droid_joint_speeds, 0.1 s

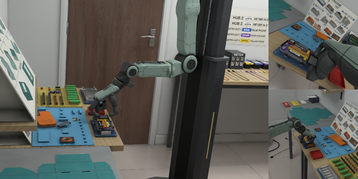R joints 2 -14 106 -5 -56 20, 485 0 32, 2 12 -99, 95 -31 -2, 30, tips 22 22 129, 22 88 130, 8 54 76, -13 51 67. Torso joints 777. Camera 1319 1510 705, -53 -80 -29, -85 53 9

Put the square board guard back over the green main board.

[-0.01, -0.07, 0.08, -0.02, 0.11, 0.02, 0.73, 0.000, 0.000, 0.000, 0.000, 0.000, 0.000, 0.000, 0.000, 0.000, 0.000, 0.000, 0.000, 0.000]
